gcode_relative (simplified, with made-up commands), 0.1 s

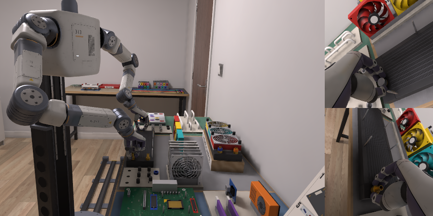R 394 -31 846, 0 0 -100, 11 99 0, 12, tips 16 33 124, 24 61 125, 6 61 125, -10 40 64, -21 39 58. L 247 335 847, 0 0 -100, -88 -47 0, 15, tips 15 -30 125, 24 -61 126, 7 -60 126, -10 -40 66, -21 -39 59. Base. Camera 888 -906 1299, -37 90 -22, 92 39 3

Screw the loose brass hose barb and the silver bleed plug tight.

T1 G91 G1 X-0.2 Y0.5 Z-0.2 A-0.1 B-0.1 C-2.5 S0.0
T1 M100 (ring) 0.0 -0.1 -1.8
T1 M100 (little) 0.5 0.5 -1.4
T2 G91 G1 X0.0 Y0.0 Z0.0 A0.0 B0.0 C-2.5 S0.1
T2 M100 (thumb) 0.5 -3.5 -1.0
T2 M100 (index) -0.1 2.1 -0.1
T2 M100 (middle) -0.5 1.3 -0.5
T2 M100 (ring) 0.0 0.0 -1.0
T2 M100 (little) 0.0 0.0 -1.0
